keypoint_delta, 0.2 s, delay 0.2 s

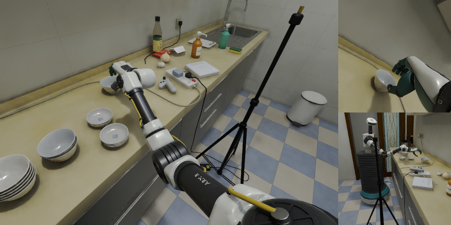R -224 401 678, -43 78 45, -53 -62 58, 41, tips 15 19 124, 21 75 126, 4 74 125, -13 75 121, -27 77 109. Base. Head -38 37. Camera 1383, 4 66 75, 100 -6 0

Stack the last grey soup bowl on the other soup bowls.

R496501501506502502502496507t500499500i500500500m500500500l500500500 B500500500
